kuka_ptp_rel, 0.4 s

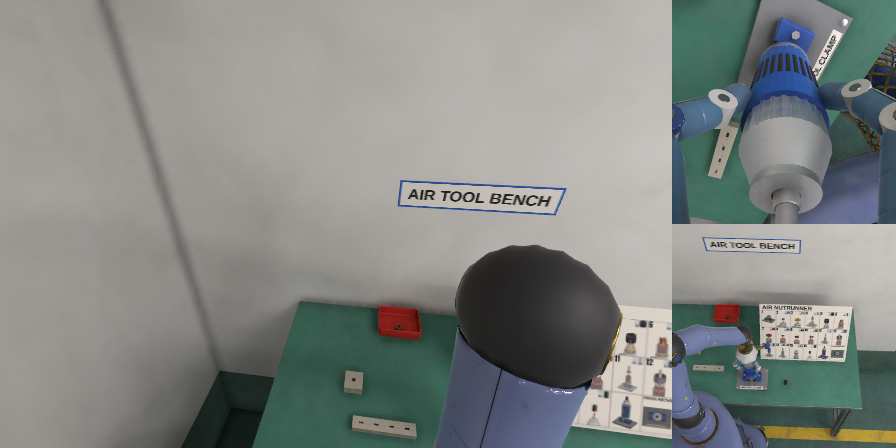R joints 18 10 -43 131 10 42 143, 228 -275 160, 0 0 -100, -85 53 0, 52, tips 0 -33 146, 30 17 146, -29 17 146. Torso joints 541. Base. Camera 27 125 790, 83 -25 -51, -28 -96 0

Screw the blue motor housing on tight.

PTP_REL {A1 3.41, A2 -0.74, A3 3.86, A4 -0.10, A5 -1.60, A6 0.05, A7 -24.16}
GRIP(57.4)
SET_thumb({thumb_x 0.0, thumb_y -10.1, thumb_z 1.5})
SET_index({index_x 11.7, index_y 6.4, index_z 2.5})
SET_middle({middle_x -12.2, middle_y 6.8, middle_z 2.6})
